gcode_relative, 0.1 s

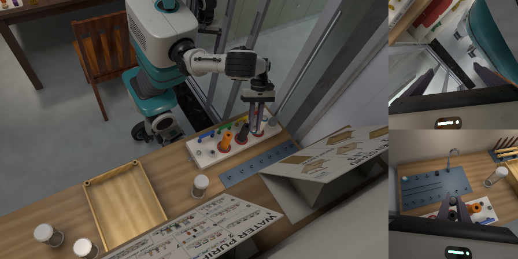R 217 -527 212, -25 -55 -80, -90 43 0, 20. L 241 -39 228, 0 0 -100, -84 54 -1, 128. Base. Camera -386 -885 1164, 33 42 -85, 86 -50 9

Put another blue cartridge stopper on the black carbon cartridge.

T1 G91 G1 X4.0 Y10.2 Z0.3 A-0.4 B-0.1 C-1.7 S13.6
